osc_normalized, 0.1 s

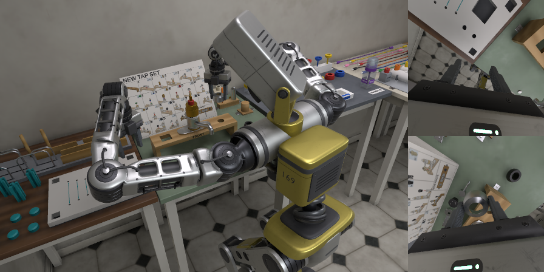R 526 -108 946, 1 -1 -100, -82 -57 0, 53. L 359 380 980, 0 0 -100, 29 -96 0, 65. Base. Camera -442 565 1535, 71 -42 -56, -56 -83 -8

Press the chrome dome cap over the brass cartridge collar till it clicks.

[-0.025, 0.088, 0.123, 0.000, 0.000, 0.000, 0.22, 0.000, 0.000, 0.000, 0.000, 0.000, 0.000, -0.18, 0.000, 0.000, 0.000]
